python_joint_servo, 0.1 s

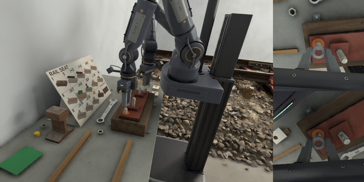R joints -26 61 26 119 -68 41 -46, 261 61 150, 0 0 -100, 42 91 0, 30. L joints 18 29 -14 128 -38 17 -4, 308 340 149, 0 0 -100, -17 -99 0, 30. Torso joints 580. Base. Camera 139 984 514, 17 -89 -42, -97 -22 8
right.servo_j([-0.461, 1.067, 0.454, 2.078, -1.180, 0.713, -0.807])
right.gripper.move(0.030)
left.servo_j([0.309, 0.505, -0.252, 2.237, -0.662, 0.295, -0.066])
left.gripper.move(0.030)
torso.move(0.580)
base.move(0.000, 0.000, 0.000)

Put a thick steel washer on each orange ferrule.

right.servo_j([-0.482, 1.119, 0.403, 2.071, -1.247, 0.665, -0.754])
right.gripper.move(0.000)
left.servo_j([0.294, 0.583, -0.295, 2.226, -0.688, 0.219, -0.035])
left.gripper.move(0.000)
